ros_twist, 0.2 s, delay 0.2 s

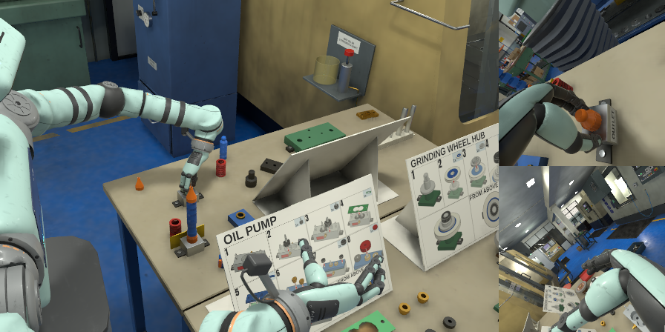R 454 -358 1327, 58 81 -7, 81 -59 -7, 81, tips 13 -10 103, 18 89 104, 3 90 105. L 454 343 907, -1 1 -100, 67 74 0, 31, tips 13 -17 105, 20 -62 105, 5 -61 105. Base. Camera 149 -716 1788, 34 74 -59, 92 -38 6

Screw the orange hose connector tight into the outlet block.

right_twist: {linear: {x: -0.001, y: 0.002, z: 0.001}, angular: {x: 0.00, y: 0.00, z: 0.00}}
right_gripper: {position: 0.081}
right_thumb: {thumb_x: 0.000, thumb_y: 0.000, thumb_z: 0.000}
right_index: {index_x: 0.000, index_y: 0.000, index_z: 0.000}
right_middle: {middle_x: 0.000, middle_y: 0.000, middle_z: 0.000}
left_twist: {linear: {x: -0.010, y: 0.000, z: -0.001}, angular: {x: -0.01, y: -0.02, z: 0.00}}
left_gripper: {position: 0.028}
left_thumb: {thumb_x: 0.000, thumb_y: 0.000, thumb_z: 0.000}
left_index: {index_x: 0.000, index_y: 0.000, index_z: 0.000}
left_middle: {middle_x: 0.000, middle_y: 0.000, middle_z: 0.000}
cmd_vel: {linear: {x: 0.000, y: 0.000}, angular: {z: 0.00}}
